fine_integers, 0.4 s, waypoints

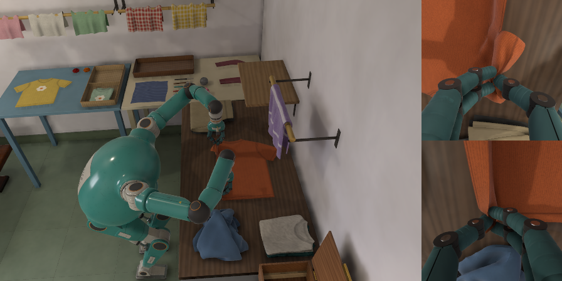R 489 -129 829, -12 -1 -99, 99 2 -12, 0, tips 0 -7 146, 12 4 147, -12 5 146. L 481 172 886, 0 0 -100, -100 -4 0, 0, tips 0 11 145, 12 -2 146, -12 -2 145. Base. Camera 454 -1244 2170, 0 74 -67, 100 -4 -5
48895,-12911,82864,-21425,-21781,1371,0,0,-691,14601,1152,437,14662,-1151,466,14639,48101,17211,88641,22666,-21748,23,0,0,1055,14507,1152,-206,14610,-1151,-234,14543,0,0,0

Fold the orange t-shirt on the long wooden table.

49223,-12875,82890,-21412,-21789,1422,0,0,1649,13249,1151,-1334,13783,-1151,-1228,13784,49059,17192,88699,22289,-22143,-23,46,0,-972,13440,1151,1411,13764,-1152,1183,13782,2,-5,0
